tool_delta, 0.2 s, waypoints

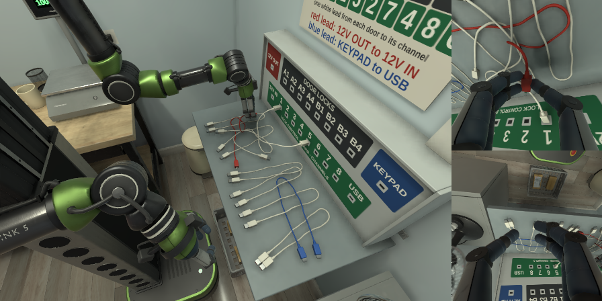R -68 490 153, 32 93 18, -50 0 87, 23, tips 0 -21 146, 12 20 147, -12 20 147. L 78 570 673, 23 96 -15, 21 10 97, 10, tips 0 13 145, 12 -14 146, -12 -14 146. Base. Camera 657, -4 76 64, 100 5 0

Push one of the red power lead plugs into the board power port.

R500500500500500500501t500500500i500500500m500500500 L476577490485498456490t500485493i500513495m500514494
